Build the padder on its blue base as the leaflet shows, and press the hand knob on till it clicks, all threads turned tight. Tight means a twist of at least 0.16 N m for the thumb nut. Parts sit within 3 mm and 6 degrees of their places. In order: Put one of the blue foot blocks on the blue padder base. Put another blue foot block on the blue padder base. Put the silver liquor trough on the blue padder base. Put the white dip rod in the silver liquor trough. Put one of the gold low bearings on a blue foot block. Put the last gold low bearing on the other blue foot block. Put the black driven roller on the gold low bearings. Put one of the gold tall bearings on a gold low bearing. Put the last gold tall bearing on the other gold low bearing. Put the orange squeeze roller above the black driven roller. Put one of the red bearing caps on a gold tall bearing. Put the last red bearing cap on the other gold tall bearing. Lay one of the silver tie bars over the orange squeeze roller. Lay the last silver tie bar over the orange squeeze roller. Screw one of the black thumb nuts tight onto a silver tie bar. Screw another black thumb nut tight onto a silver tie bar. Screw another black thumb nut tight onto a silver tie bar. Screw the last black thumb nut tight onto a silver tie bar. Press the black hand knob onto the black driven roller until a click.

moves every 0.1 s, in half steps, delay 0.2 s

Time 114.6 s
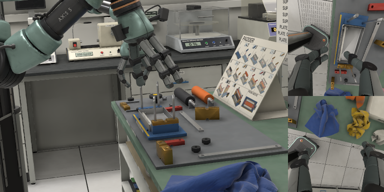C514 R503550496531595498546483413126t500425646i512574647m488574647e420539504 L487585663500600500597500526039t500529646i512472647m488472646e433506718

hold
hold
hold
B497506500
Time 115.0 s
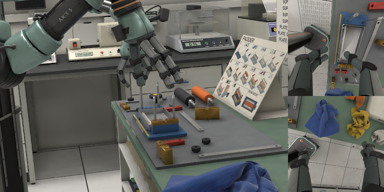C514 R503550496531595498546483413126t500425646i512574647m488574647e420539504 L487585663500600500597500525039t500529646i512472647m488472646e433506718

B492516500
B487528500
B482538500
B477547500
